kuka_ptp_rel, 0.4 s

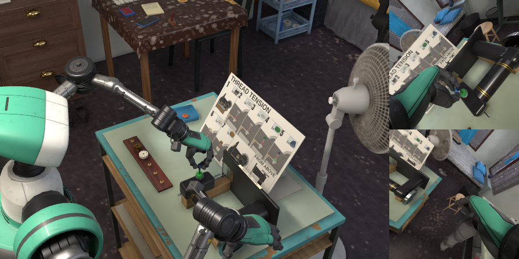R joints 14 83 37 111 86 -98 16, 407 -436 350, 0 0 -100, 100 0 0, 96, tips 15 -12 123, 21 106 124, 4 106 125, -13 107 122, -28 104 102. L joints 113 31 -101 102 71 -62 60, 542 -2 176, 0 -1 -100, -94 33 0, 10, tips 15 -33 124, 24 -59 125, 6 -57 125, -10 -42 57, -21 -41 52. Torso joints 235. Base. Camera -6 -906 1222, 38 66 -65, 87 -50 0

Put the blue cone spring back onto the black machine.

L: PTP_REL {A1 -0.45, A2 -0.04, A3 -0.25, A4 0.06, A5 -0.62, A6 0.30, A7 0.34}
L: GRIP(0.0)
L: SET_thumb({thumb_x -1.8, thumb_y 0.4, thumb_z 0.6})
